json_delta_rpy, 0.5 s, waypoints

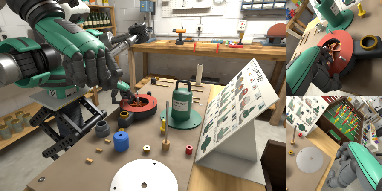R 538 -356 1125, -1 0 -100, 100 8 -1, 25, tips 16 19 106, 17 75 107, 6 43 74, -10 40 66, -21 39 60. L 369 10 874, 1 3 -100, -87 -50 -3, 19, tips 17 -23 106, 17 -70 108, 6 -44 69, -10 -41 61, -22 -40 55. Base. Camera 751 -583 1254, -38 82 -43, 91 41 -3

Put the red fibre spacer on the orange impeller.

{"right": {"position": {"x": 0.2, "y": 0.2, "z": 0.0}, "thumb": {"thumb_x": -0.1, "thumb_y": 0.8, "thumb_z": 0.2}, "index": {"index_x": 0.3, "index_y": -0.4, "index_z": 0.5}, "middle": {"middle_x": 0.0, "middle_y": 0.0, "middle_z": 0.1}, "ring": {"ring_x": 0.0, "ring_y": -0.2, "ring_z": -0.5}, "little": {"little_x": 0.3, "little_y": 0.0, "little_z": 0.0}}, "left": {"position": {"x": 0.3, "y": -0.1, "z": -2.6}, "rotation": {"roll": -0.1, "pitch": -0.1, "yaw": -0.1}, "grip": 0.25, "thumb": {"thumb_x": -0.4, "thumb_y": 3.5, "thumb_z": 0.0}, "index": {"index_x": 0.0, "index_y": -3.3, "index_z": -0.5}, "middle": {"middle_x": 0.0, "middle_y": 0.0, "middle_z": 0.1}, "ring": {"ring_x": -0.1, "ring_y": -0.1, "ring_z": 0.0}, "little": {"little_x": 0.3, "little_y": 0.0, "little_z": 0.1}}, "base": {"forward": 0.1, "left": 0.0, "turn_left": 0.0}}
